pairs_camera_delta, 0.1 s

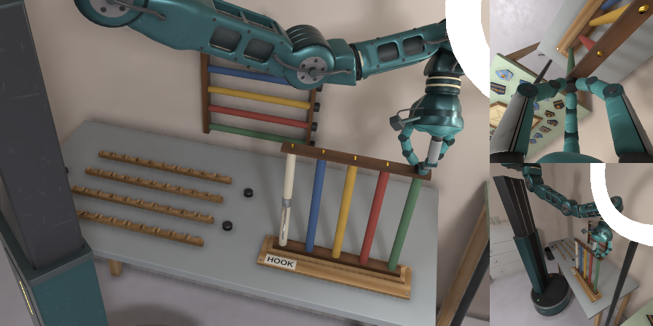R 349 -2 1081, -2 76 65, 12 -64 76, 16, tips 0 -17 153, 14 8 152, -14 8 152. Base. Camera 1759, 2 -76 -64

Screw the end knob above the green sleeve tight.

position x=-1 y=+1 z=+2 rotation rx=+0.0 ry=+0.0 rz=+0.4 grip=-15 thumb thumb_x=+0 thumb_y=+7 thumb_z=-2 index index_x=-8 index_y=-4 index_z=-3 middle middle_x=+6 middle_y=-4 middle_z=-3 | base forward=+0 left=+0 turn_left=+0.0
